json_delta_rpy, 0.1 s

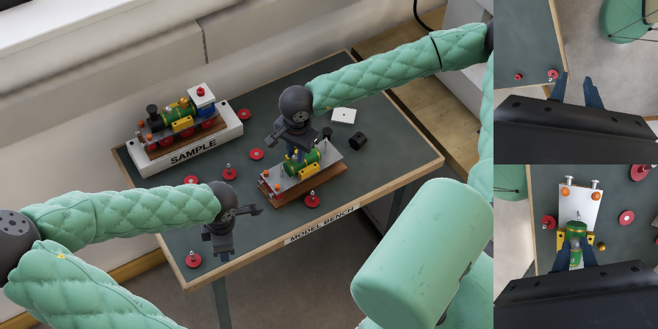R 654 -326 131, 0 -1 -100, 99 17 0, 21. L 555 11 173, 1 0 -100, -82 58 -1, 31. Base. Camera -73 438 1552, 45 -37 -81, -67 -74 -4

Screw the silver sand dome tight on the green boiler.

{"right": {"rotation": {"roll": -0.1, "pitch": -0.1, "yaw": -11.3}, "grip": 0.10}, "left": {"position": {"x": -0.1, "y": 0.4, "z": 0.0}}}
